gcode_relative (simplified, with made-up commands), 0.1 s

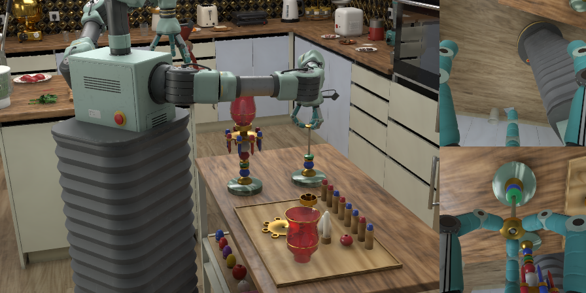R 567 -373 210, 1 2 -100, -100 -6 -1, 27, tips 0 -22 132, 19 11 132, -19 10 132. L 432 136 449, 0 0 -100, 0 -100 0, 142, tips 0 82 147, 71 -41 147, -71 -41 147. Base. Camera -1266 -1237 883, 77 53 -34, 55 -83 -4

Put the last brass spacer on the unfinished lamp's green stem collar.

T1 G91 G1 X0.3 Y1.2 Z-6.4 A3.0 B-1.4 C0.0 S12.2
T2 G91 G1 X0.0 Y0.3 Z0.0
